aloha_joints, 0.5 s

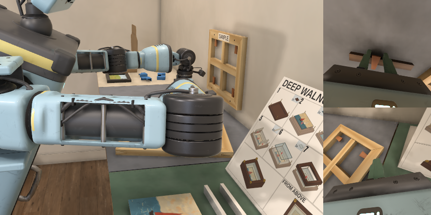R joints 116 22 -102 109 -138 57 73, 554 26 67, 61 38 -69, 52 -85 0, 0. L joints 103 46 -70 41 -103 91 -6, 609 535 22, 0 -1 -100, 0 -100 1, 34. Torso joints 421. Base. Camera 232 -833 459, 19 93 -30, 98 -20 1
[1.801, 0.807, -1.222, 0.721, -1.806, 1.593, -0.110, 0.31, 2.026, 0.390, -1.780, 1.898, -2.402, 0.996, 1.275, 0.00, 0.421, 0.000, 0.000, 0.000]

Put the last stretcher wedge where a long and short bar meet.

[1.800, 0.808, -1.222, 0.722, -1.806, 1.592, -0.110, 0.23, 2.026, 0.390, -1.780, 1.898, -2.402, 0.996, 1.275, 0.00, 0.421, 0.000, 0.000, 0.000]
